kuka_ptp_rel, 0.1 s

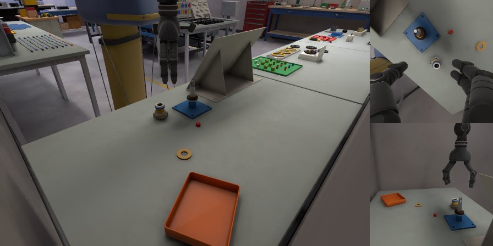R joints 103 -12 114 133 66 -4 -140, 461 -511 181, 0 0 -100, 38 -92 0, 106, tips 0 -69 177, 15 59 178, -15 60 178. Torso joints 848. Base. Camera 772 -1141 425, -31 77 -55, 93 38 0

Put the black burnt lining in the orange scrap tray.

PTP_REL {A1 0.40, A2 -2.22, A3 0.80, A4 -0.30, A5 -0.24, A6 0.22, A7 2.63}
GRIP(88.1)
SET_thumb({thumb_x 0.0, thumb_y 2.7, thumb_z 0.0})
SET_index({index_x 0.0, index_y -3.7, index_z -1.0})
SET_middle({middle_x 0.0, middle_y -3.9, middle_z 0.0})
